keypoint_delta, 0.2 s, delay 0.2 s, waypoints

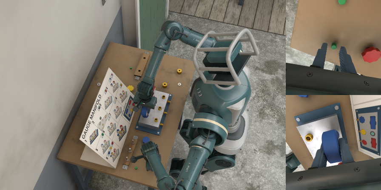R -8 1683 969, 0 100 0, -94 0 34, 26. L 31 1759 688, 12 99 -1, 4 0 100, 28. Base. Camera 1784, -1 85 53, 100 1 0

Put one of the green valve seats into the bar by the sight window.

R500501500477499508527500491 L502516502499501499499500499 B499500500
